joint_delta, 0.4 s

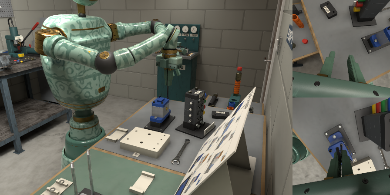R joints 82 4 -56 66 121 -147 -144, 556 -42 192, 0 0 -100, 97 -26 0, 4. L joints 106 55 -106 119 -127 60 24, 516 173 176, 48 -32 -82, -54 -84 0, 30. Torso joints 350. Base. Camera 908 -999 506, -41 84 -35, 90 43 0

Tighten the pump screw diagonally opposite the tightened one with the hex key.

R537522425493504597815496 L500499500499501500499500 B500500500
